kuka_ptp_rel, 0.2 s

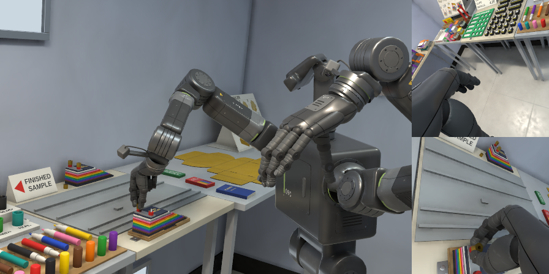R joints 129 12 -124 92 102 -97 147, 502 -132 92, 0 -1 -100, 16 -99 1, 7, tips 14 34 124, 24 53 125, 6 58 125, -10 43 56, -22 42 51. L joints 20 112 23 88 110 -88 7, 383 495 353, 0 0 -100, -100 0 0, 96, tips 15 12 123, 21 -106 124, 4 -106 125, -13 -107 122, -28 -104 102. Torso joints 213. Base. Camera 788 1195 556, -32 -93 -19, -95 31 10

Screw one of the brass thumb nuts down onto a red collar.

R: PTP_REL {A1 -0.53, A2 -0.60, A3 0.09, A4 -1.87, A5 1.87, A6 -1.51, A7 2.82}
R: GRIP(0.0)
R: SET_thumb({thumb_x -3.8, thumb_y -8.1, thumb_z 3.0})
R: SET_index({index_x 0.8, index_y 2.8, index_z 1.6})
R: SET_middle({middle_x 0.8, middle_y 4.2, middle_z 1.7})
